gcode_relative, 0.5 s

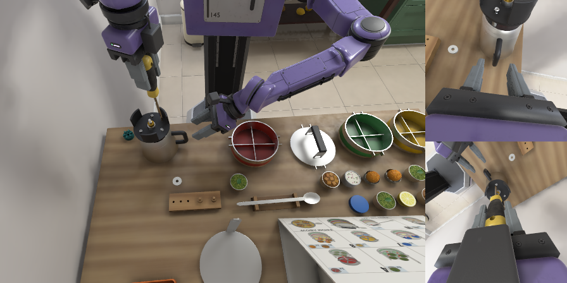R 550 -195 336, 0 0 -100, 94 -34 0, 33. L 519 -107 98, 9 -76 -64, -99 -12 0, 45. Base. Camera 895 -59 674, -50 0 -87, -2 100 1

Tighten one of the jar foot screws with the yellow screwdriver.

T1 G91 G1 X-3.7 Y-6.9 Z-14.2 A-0.2 B-0.4 C34.6 S23.1
T2 G91 G1 X2.9 Y-33.7 Z-28.3 A0.0 B0.0 C0.5 S44.8
